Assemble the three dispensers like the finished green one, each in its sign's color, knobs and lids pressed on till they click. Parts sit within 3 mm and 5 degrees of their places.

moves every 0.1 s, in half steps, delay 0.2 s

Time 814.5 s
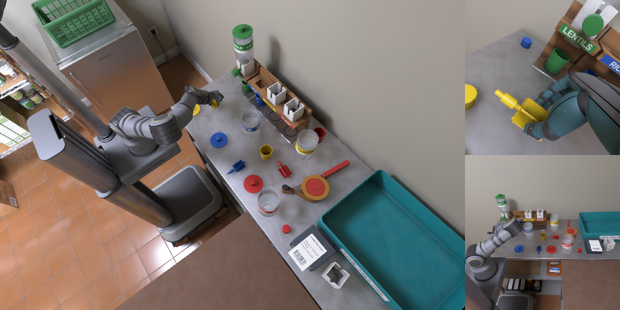C563 R447755454487597520584500555028t512515605i518554606m504558604e426670363

R487498436502442501500
R493502442503446499500
R495514447500452500500
R494532465499468502500
R497540485
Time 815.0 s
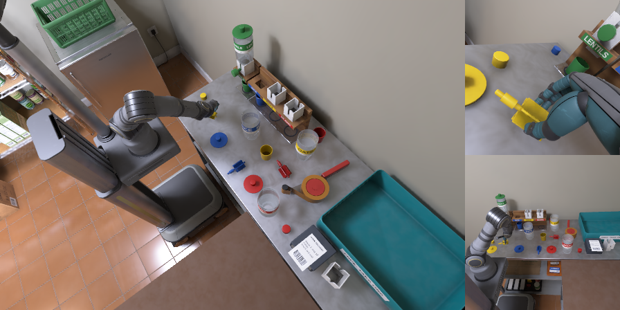C563 R443756439480597513550499586028t512515605i518554606m504558604e413649371

R499530497t502513498i500492498
Rt502511498i500493498m500498500
hold
Rt501510498i500497499m500496499
Rt501512498i499496499m500495499
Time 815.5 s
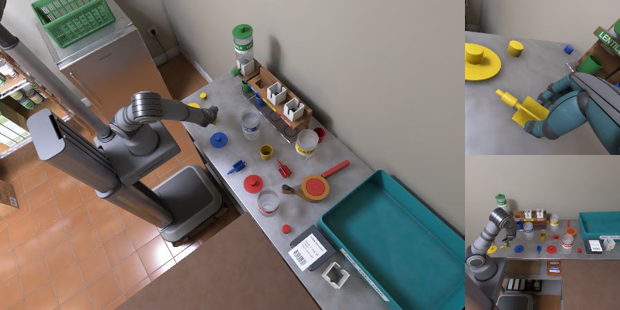C563 R443762435478597510541500591024t513518604i518550604m504559605e417652372

hold
Rt501506499i500502500m500499500
Rt500495500i500514501m500508500
Rt500488500i500519501m500512500
Rt500486500i500520500m500513500
Rt500490500
hold
